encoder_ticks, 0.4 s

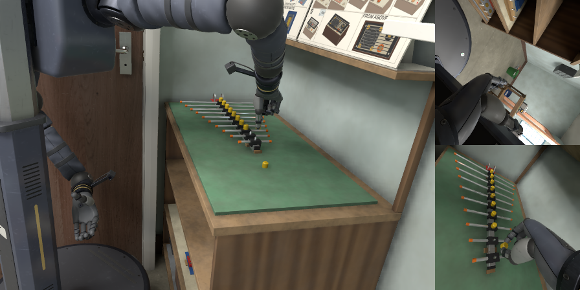R joints 63 98 -89 119 77 -29 6, 408 -408 883, 0 0 -100, 94 35 0, 2, tips 15 36 124, 15 61 125, 7 44 66, -10 41 58, -21 40 53. L joints -6 4 -58 43 104 -70 12, 0 -103 621, -67 -57 48, 5 61 79, 96, tips 15 12 123, 21 -106 124, 4 -106 125, -13 -107 122, -28 -104 102. Torso joints 694. Base. Camera -488 -865 1217, 77 51 -38, 58 -81 9
2767,3159,1040,3404,2920,1713,2115,2,15,36,124,15,61,125,7,44,66,-10,41,58,-21,40,53,1979,2091,1391,2539,3235,1256,2183,96,15,12,123,21,-106,124,4,-106,125,-13,-107,122,-28,-104,102,694,0,0,2048

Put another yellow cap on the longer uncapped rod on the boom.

2756,3118,1032,3426,2797,1709,2249,0,16,46,120,17,52,122,7,45,63,-10,41,57,-21,41,52,1979,2091,1391,2538,3235,1256,2183,96,15,12,123,21,-106,124,4,-106,125,-13,-107,122,-28,-104,102,694,0,0,2048
